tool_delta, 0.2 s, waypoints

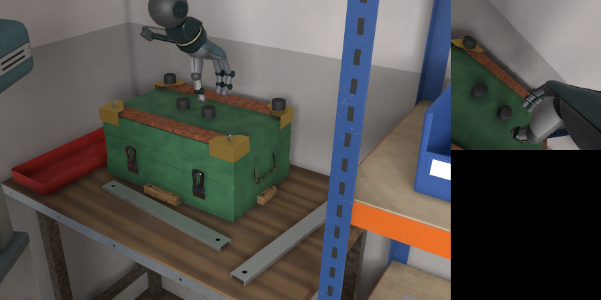R -34 397 1053, 5 100 -3, 67 -1 74, 44, tips 15 17 125, 21 77 126, 4 76 126. Base. Camera 634, 0 46 89, 100 1 0

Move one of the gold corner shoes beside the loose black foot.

R452476499497486493499t500500500i500500500m500500500 B500500500
